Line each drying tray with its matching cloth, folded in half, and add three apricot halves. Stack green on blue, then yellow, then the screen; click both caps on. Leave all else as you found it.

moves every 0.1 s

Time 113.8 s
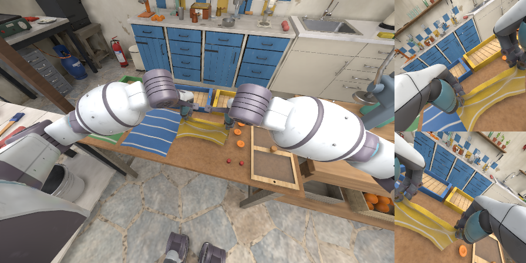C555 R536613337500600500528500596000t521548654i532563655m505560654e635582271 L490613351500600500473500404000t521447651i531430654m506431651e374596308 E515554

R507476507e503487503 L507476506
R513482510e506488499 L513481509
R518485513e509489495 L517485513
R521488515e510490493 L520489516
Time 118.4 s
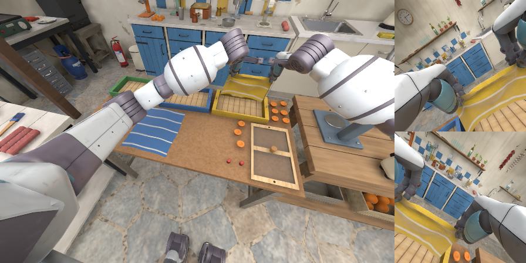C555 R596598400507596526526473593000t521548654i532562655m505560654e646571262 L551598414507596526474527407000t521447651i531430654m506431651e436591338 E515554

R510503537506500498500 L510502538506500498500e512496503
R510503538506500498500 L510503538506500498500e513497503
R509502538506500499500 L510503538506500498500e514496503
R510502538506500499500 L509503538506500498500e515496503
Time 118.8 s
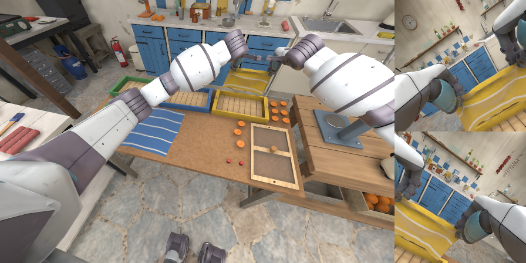C555 R601599416509594532526466591000t521548654i532562655m505560654e641572270 L555599429509594533474534410000t521447651i531430654m506431651e441589339 E515554

R510502537506501499500 L510502537506500498500i498518493e516495503
R509503535506501498500 L509503536506500498500e516495502
R508506531505500498500 L508506532505500498500e515497501
R506509525505500499500 L506509526504500498500e512500500
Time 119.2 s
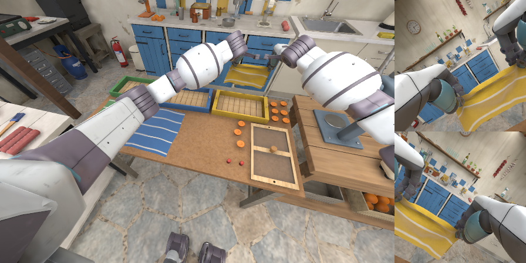C555 R605600429511592538525460588000t521548654i532562655m505560654e635573277 L559600442511592538475540412000t521447651i531430654m506431651e448587340 E515554

R504514517 L503514517503500499500
R502517510502500499500 L502517510
R501519504e497507500 L500519504
R499520501e498507498 L499520501
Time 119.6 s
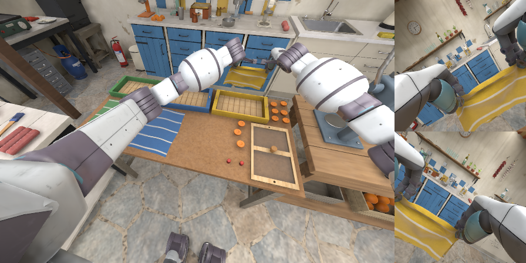C555 R606607433512591540525458587000t521548654i532562655m505560654e632575279 L560607446511591540475541413000t521447651i531430654m506431651e451588339 E515554

R500517500 L499518500
R500512500 L500513500
R500508500 L500508500501500500500
R500505499 L500504500
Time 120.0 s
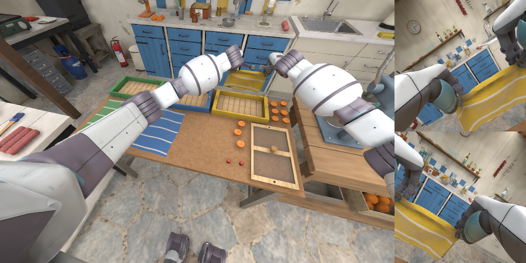C555 R606612433512591540525458587000t521548654i532562655m505560654e631578278 L560612446511591541475542413000t521447651i531430654m506431651e451591338 E515554

hold
hold
hold
hold
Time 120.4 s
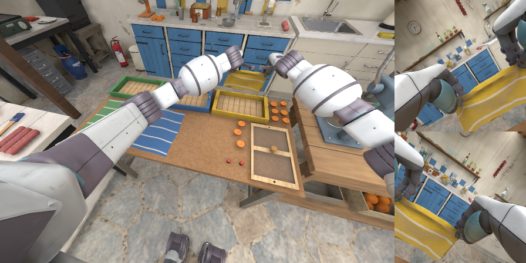C555 R606612433512591540525458587000t521548654i532562655m505560654e631578278 L560612446511591541475542413000t521447651i531430654m506431651e451591338 E515554

hold
hold
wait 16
L500500499
R500501498 L499501498
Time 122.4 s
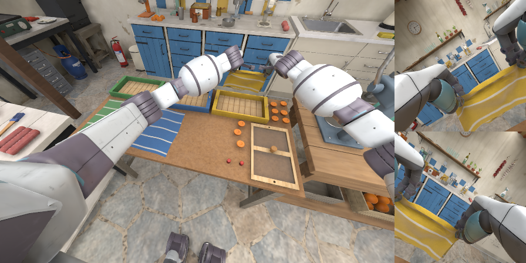C555 R606612433512591540525458587000t521548654i532562655m505560654e631578278 L560612446511591541475542413000t521447651i531430654m506431651e451591338 E515554

R498502495 L498502495
R497504491 L497504491
R496506486 L496506485
R495507482 L494508481e486509496
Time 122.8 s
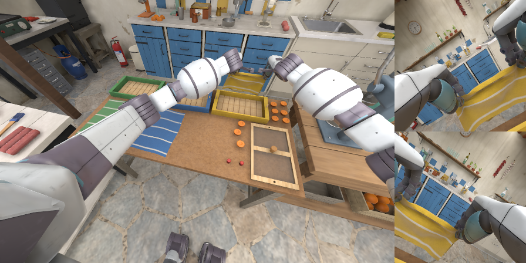C555 R604614429512591541525458587000t521548654i532562655m505560654e632580276 L559614442511591541475542413000t521447651i531430654m506431651e448594337 E515554

R495509480 L494508479e485509495
R494509479500500501500 L494509479e485510494
R494510479 L494510478499500500500e486511493
R494510479 L494510479
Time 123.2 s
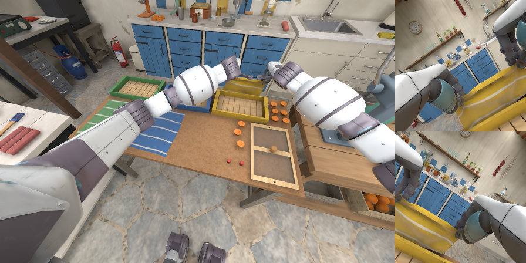C555 R602618420511591541525458587000t521548654i532562655m505560654e636583269 L556618433512591541475542413000t521447651i531430654m506431651e442598334 E515554

R494510480 L494509480
R494510481e508504487 L494510481
R495511481e508503487 L495510481
R495510483 L496510482
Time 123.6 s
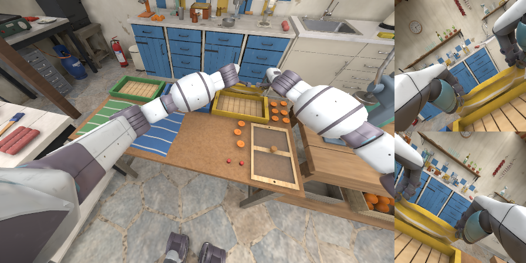C555 R599621412511591541525458587000t521548654i532562655m505560654e639585264 L554621425512591541475542413000t521447651i531430654m506431651e437603331 E515554

R496509483 L496509483
R496510483 L496510483
R495510484 L495510483e490507494
R495510484 L495509484e490506495
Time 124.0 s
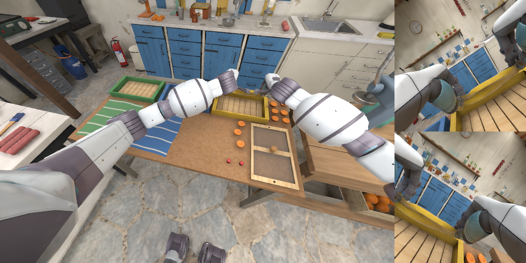C555 R597625406511591541525458587000t521548654i532562655m505560654e641588259 L552625419512591541475542413000t521447651i531430654m506431651e434606329 E515554

R495511483 L495510484e490507494
R496510483 L495510484e491508493
R496509484 L496509483e492507493
R495509484 L496509484e492507493
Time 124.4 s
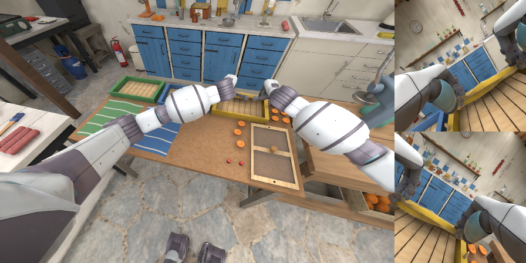C555 R596629399511591541525458587000t521548654i532562655m505560654e642590254 L550629412512591541475542413000t521447651i531430654m506431651e430609326 E515554

R495509485 L496508485e493507493
R496508485 L496508485e493506494
R497507486 L496508485
R496506487 L496506487
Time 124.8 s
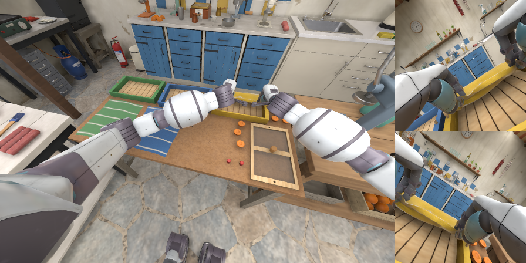C555 R594632393511591541525458587000t521548654i532562655m505560654e644592250 L548632406512591541475542413000t521447651i531430654m506431651e427612324 E515554

R496506487 L496505487
R496506487 L496506487
R497506487e504500492 L497506486
R497506487 L497505487
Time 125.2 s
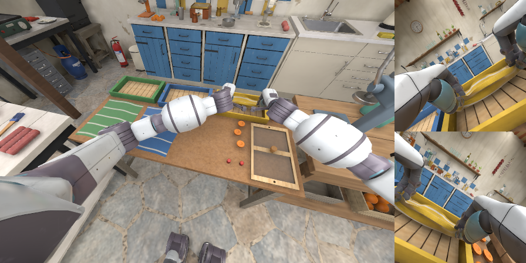C555 R593634388511591541525458587000t521548654i532562655m505560654e645593247 L547634401512591541475542413000t521447651i531430654m506431651e424614321 E515554

R496506487 L497505487
R496505488 L496506488
R497504490 L497505491
R499503493 L498503493e496500499
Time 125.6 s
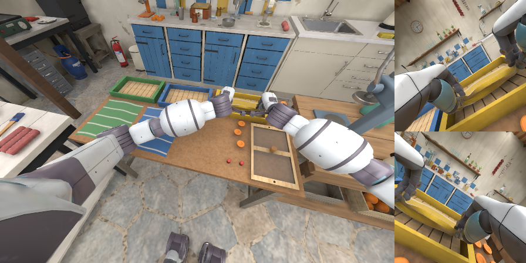C555 R591636384511591541525458587000t521548654i532562655m505560654e646594244 L546636397512591541475542413000t521447651i531430654m506431651e422616319 E515554

R499502496 L499502496
R499501498 L499501498
hold
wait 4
Rt503527489i497483493m501494496 Lt503483493i498515494m500501500
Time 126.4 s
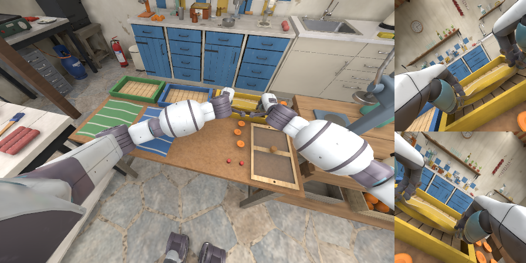C555 R591637383511591541525458587000t521548654i532562655m505560654e646594243 L545636396511591540475542413000t521447651i531430654m506431651e421616319 E515554

Rt501511495i498498498m500506499 Lt502497498i498504497m500495501
Rt500492499i499514500m500519500 Lt501514502i499491500m500488503
Rt500485499i500520500 Lt501520503i499487501m500487503
Rt502482500i498521499m500515500 Lt501520503i500486502
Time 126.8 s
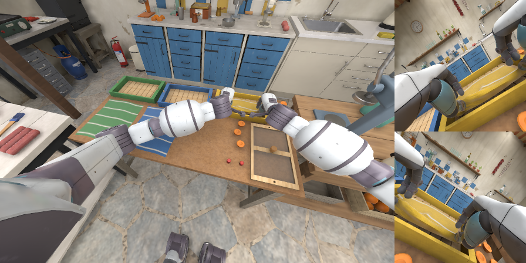C555 R591637383511591541525458587018t521538653i532577655m505577654e646594243 L545636396511591540475542413022t521462653i530420654m506419654e421616319 E515554

Rt500490500i498512499m500508500 Lt500510501i500494501
Ri499503500 Lt500503500
Rt500501500
hold
Rt500501501
R500501499
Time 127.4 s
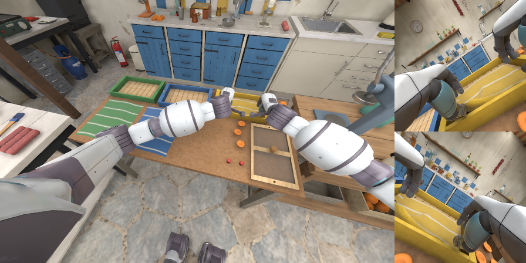C555 R591637383511591541525458587030t521533653i530583655m505583654e646594243 L545636396511591540475542413030t521468653i530417655m506417655e421616319 E515554

L500501499
hold
R500500499 L500501499
R500501499
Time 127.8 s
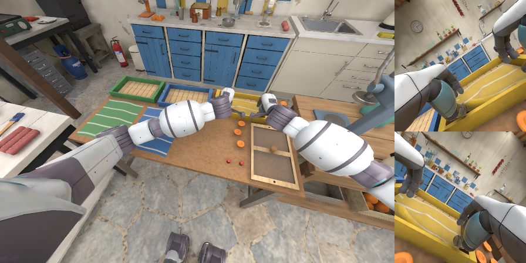C555 R591637382511591541525458587030t521533654i530583655m505583654e646594242 L545637395512591540475542413030t521468653i530417655m506417655e421616319 E515554

L500501499
R500501499 L500501499
L500501499
R500501498 L500501499
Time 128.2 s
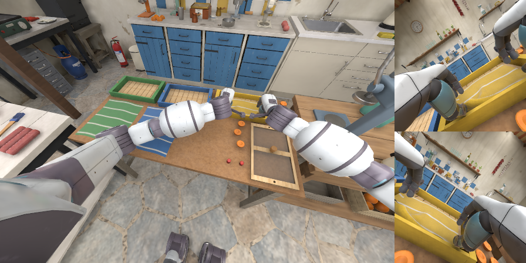C555 R591637382511591541525458587030t521533654i530583655m505583654e646594242 L545637395512591540475542413030t521467653i530417655m506417655e421616318 E515554

R500500499500499499500 L500501498
R500498498 L500499497
R499495497499500500500 L499496496499500500500
R499492495498500501500 L499492495498500500500
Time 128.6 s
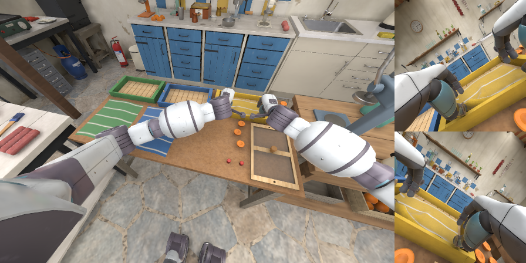C555 R591636381511591540525458587030t521533654i530583655m505583654e646594241 L545636394511591540475541412029t521467653i530417655m506417655e421616318 E515554

R498489494498500501500 L498488495498500500500
R498487494497500501500e505490501 L498487494498500501500
R497487493497500501500e505489502 L497487494497500501500
R497485493495500501500 L497485492495500501500
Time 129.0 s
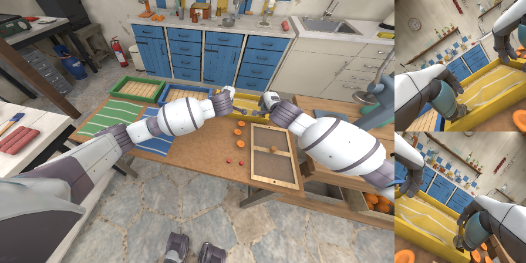C555 R590631378510592537525462589030t521533654i530583655m505583654e648590242 L544631391511592536475538411030t521467653i530417655m506417655e421615319 E515554

R495484490493500502500 L495483491493500502500
R493481489490500503500 L493481489490500503500e501486511
R491480487487500504500 L490480488487500504500
R488479487484500504500 L488479487484499504500
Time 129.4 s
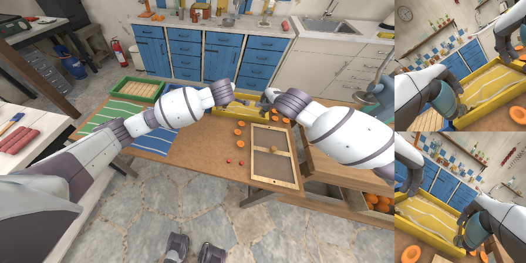C555 R587624373506597523526476593030t521533654i530583655m505583654e650585244 L541624386507597523473524407030t521467653i530417655m506417655e421611323 E515554

R487479486483500504500 L488480485483500505500
R488480487485500504500 L489480486485500505500
R491483488487500503500 L491483489487500504500
R494488492490500503500 L494488492490500503500
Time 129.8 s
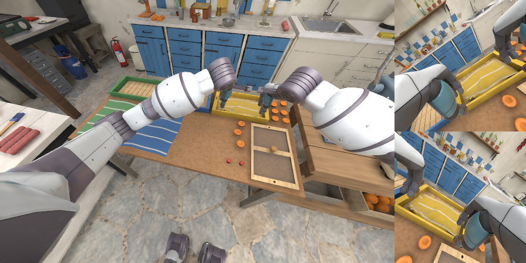C555 R582617367501600504527496596030t521533654i530583655m505583654e649580250 L536617380502600504473504404030t521467653i530417655m506417655e423606327 E515554

R497493496494500502500 L497492496494500502500
R498497499497500501500 L498497498497500501500
R499499499
hold
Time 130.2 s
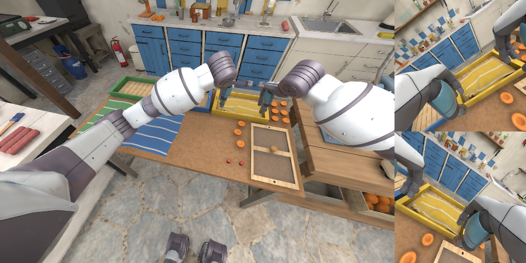C555 R581616366500600500527500596030t521533654i530583655m505583654e649578252 L535616379500600500473500404030t521467653i530417655m506417655e423605328 E515554

hold
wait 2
B500502500
B500505500
B501508500
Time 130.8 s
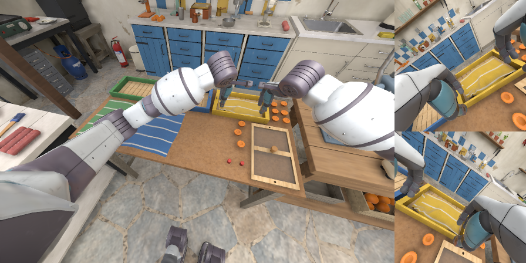C555 R581616366500600500527500596030t521533654i530583655m505583654e649578252 L535616379500600500473500404030t521467653i530417655m506417655e423605328 E515554

L499500500 B501512500
B501516500
B501519500
B501522500
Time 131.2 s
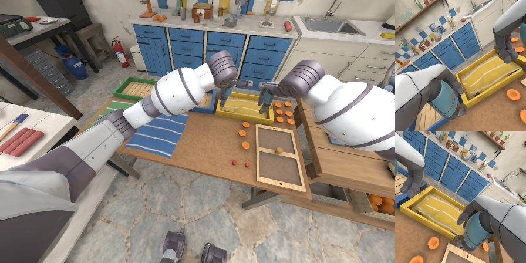C555 R581616366500600500527500596030t521533654i530583655m505583654e650578252 L536616379500600500473500404030t521467653i530417655m506417655e425605328 E515554

B502525500
B502528500
B502531500
B502533500
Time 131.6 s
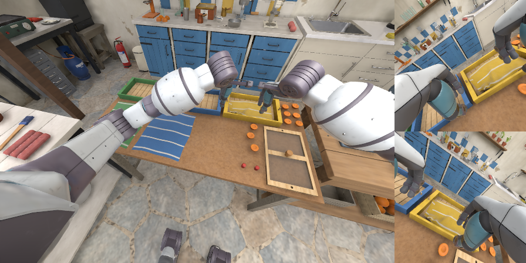C555 R581616366500600500527500596030t521533654i530583655m505583654e650578252 L535616379500600500473500404030t521467653i530417655m506417655e425605327 E515554

B502535500
B502537500
B502539500
B503541500
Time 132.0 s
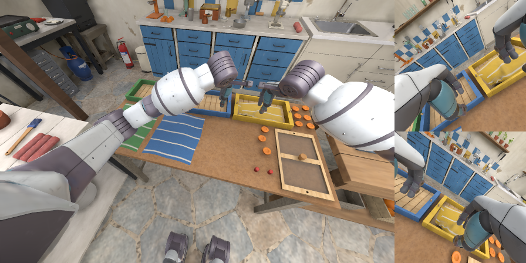C555 R581616366500600500527500596030t521533654i530583655m505583654e651578252 L535616379500600500473500404030t521467653i530417655m506417655e425605327 E515554

B503542500
B503542500
B502542500
R501500500 B502542500
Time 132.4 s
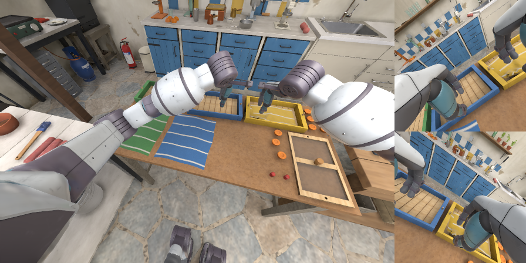C555 R581616366500600500527500596030t521533654i530583655m505583654e651578252 L536616379500600500473500404030t521467653i530417655m506417655e426605327 E515555

B503543500
B503542500
B503541500
B502540500
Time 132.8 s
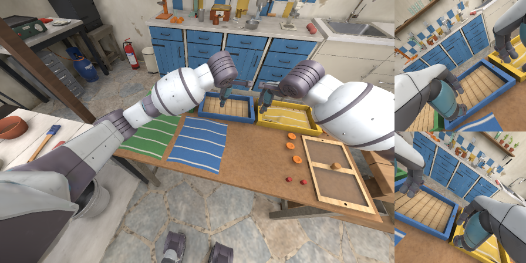C555 R581616366500600500527500596030t521533654i530583655m505583654e651578251 L536616379500600500473500404030t521467653i530417655m506417655e426605327 E515555

B502539500
B502537500
B502535500
B502533500
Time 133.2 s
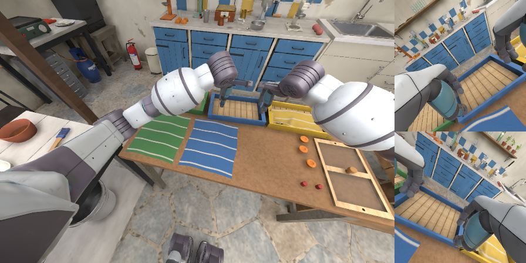C555 R581616366500600500527500596030t521533654i530583655m505583654e651578252 L536616379500600500473500404030t521467653i530417655m506417655e425605327 E515554

B502530500
B502527500
B502524500
B501522500
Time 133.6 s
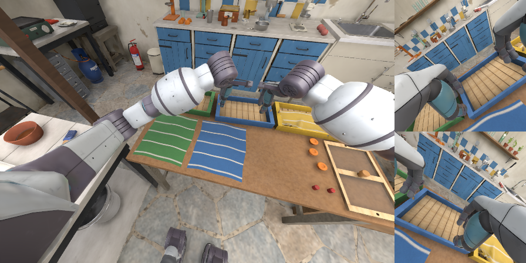C555 R581616366500600500527500596030t521533654i530583655m505583654e650578252 L536616379500600500473500404030t521467653i530417655m506417655e425605328 E515554

B501519500
B501515500
B501511500
B501507500
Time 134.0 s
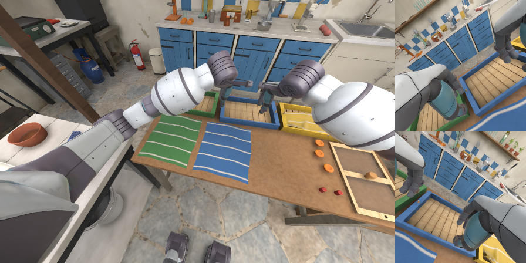C555 R581616366500600500527500596030t521533654i530583655m505583654e650578252 L536616379500600500473500404030t521467653i530417655m506417655e424605328 E515555

B500504500
hold
hold
hold
